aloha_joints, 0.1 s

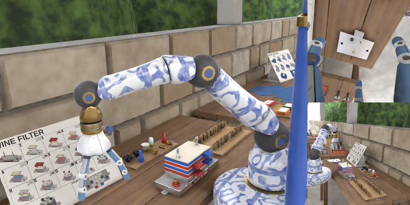R joints -54 40 3 62 -2 78 -114, 388 464 196, 1 0 -100, -98 18 -1, 142, tips 0 -82 147, 71 41 147, -71 41 147. Torso joints 481. Base. Camera -233 919 630, 63 -73 -28, -77 -64 -5
[-0.936, 0.692, 0.045, 1.085, -0.040, 1.362, -1.984, 1.00, 0.000, -0.082, 0.147, 0.071, 0.041, 0.147, -0.071, 0.041, 0.147, 0.481, 0.000, 0.000, 0.000]

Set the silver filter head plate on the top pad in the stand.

[-0.937, 0.727, 0.047, 1.074, -0.042, 1.338, -1.981, 1.00, 0.000, -0.082, 0.147, 0.071, 0.041, 0.147, -0.071, 0.041, 0.147, 0.481, 0.000, 0.000, 0.000]
